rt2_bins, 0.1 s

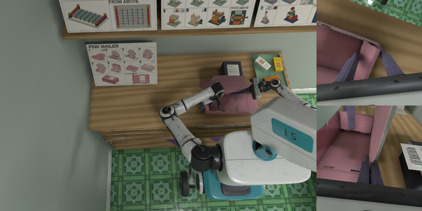R 515 -82 826, 3 87 -50, 100 -3 0, 3. L 421 109 835, -3 5 -100, -44 89 6, 61. Base. Camera -82 432 2203, 36 -1 -93, -3 -100 0

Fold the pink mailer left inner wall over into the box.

0 128 128 128 128 128 128 255 130 128 127 129 129 113 137 128 128 128
